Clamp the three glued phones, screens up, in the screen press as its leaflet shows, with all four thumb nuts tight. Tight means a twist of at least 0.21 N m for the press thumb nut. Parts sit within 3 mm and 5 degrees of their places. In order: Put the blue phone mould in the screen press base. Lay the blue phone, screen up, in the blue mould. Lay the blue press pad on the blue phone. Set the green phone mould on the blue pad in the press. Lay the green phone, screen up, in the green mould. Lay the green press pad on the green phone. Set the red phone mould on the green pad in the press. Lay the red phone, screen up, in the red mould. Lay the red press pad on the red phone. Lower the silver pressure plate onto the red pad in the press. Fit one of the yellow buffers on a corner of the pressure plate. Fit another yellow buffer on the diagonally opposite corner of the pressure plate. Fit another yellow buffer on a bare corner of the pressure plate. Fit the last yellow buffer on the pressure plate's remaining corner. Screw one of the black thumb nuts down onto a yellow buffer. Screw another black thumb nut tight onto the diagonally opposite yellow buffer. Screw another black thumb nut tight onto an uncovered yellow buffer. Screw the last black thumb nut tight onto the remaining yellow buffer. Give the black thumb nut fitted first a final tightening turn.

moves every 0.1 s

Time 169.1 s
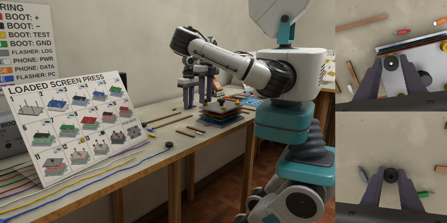C516 R527596591500600500426500433028e600532606 L543574540500600500577500563038e514503470

L500499500500444500500
L500500500500444500500
L500501500500444500500
L500500500500445500500e508484499
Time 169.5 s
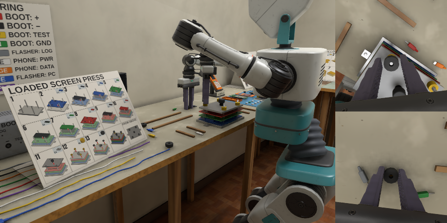C516 R527596591500600500426500433028e600532606 L543574539500600500503500600038e516497470

L500499501500445500485
L500499500500444500500
L500500499500452500500
L500500499500493500500
